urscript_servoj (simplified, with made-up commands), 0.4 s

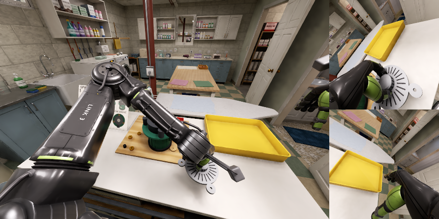R joints 119 44 -93 84 -96 81 -137, 578 -240 1209, -1 0 -100, 100 -4 -1, 96, tips 15 -12 123, 21 106 124, 4 106 125, -13 107 122, -28 104 102. L joints 116 24 -114 129 61 -68 99, 393 24 1004, 0 2 -100, -97 25 1, 40, tips 15 -19 124, 24 -74 125, 6 -74 125, -10 -42 56, -22 -42 51. Torso joints 435. Base. Camera 102 40 1425, 74 39 -55, 47 -88 0
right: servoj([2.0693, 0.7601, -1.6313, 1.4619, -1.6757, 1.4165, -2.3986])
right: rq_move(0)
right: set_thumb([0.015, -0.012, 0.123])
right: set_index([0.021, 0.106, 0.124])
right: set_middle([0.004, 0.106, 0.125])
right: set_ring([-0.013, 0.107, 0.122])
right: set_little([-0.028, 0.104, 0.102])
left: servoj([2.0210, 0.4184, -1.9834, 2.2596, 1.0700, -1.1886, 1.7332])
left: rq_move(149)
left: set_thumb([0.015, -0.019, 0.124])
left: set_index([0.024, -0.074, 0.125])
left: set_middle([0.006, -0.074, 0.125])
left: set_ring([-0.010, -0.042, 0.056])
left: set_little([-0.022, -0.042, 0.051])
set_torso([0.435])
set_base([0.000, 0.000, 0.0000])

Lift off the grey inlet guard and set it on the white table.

right: servoj([2.0701, 0.7606, -1.6309, 1.4622, -1.6748, 1.4178, -2.3985])
left: servoj([1.8090, 0.3192, -2.1126, 2.2166, 0.7732, -1.2087, 1.8926])
left: rq_move(188)
left: set_thumb([0.018, -0.048, 0.116])
left: set_index([0.022, -0.059, 0.122])
left: set_middle([0.006, -0.059, 0.121])
left: set_ring([-0.010, -0.042, 0.057])
left: set_little([-0.021, -0.042, 0.051])
